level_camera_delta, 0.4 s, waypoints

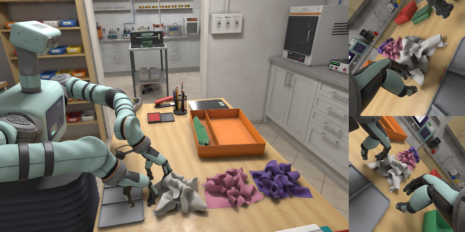R -104 462 461, 0 100 0, 98 0 19, 32, tips 13 17 105, 18 62 106, 3 61 105. L -72 511 618, -3 100 1, -99 -3 17, 28, tips 13 -19 105, 18 -59 105, 3 -60 105. Base. Camera 1448, -1 41 91, 100 3 0

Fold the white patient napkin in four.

R500500500500500500501t500500500i500500500m500500500 L502510497500497500499t500500500i500500500m500500500 B500500500
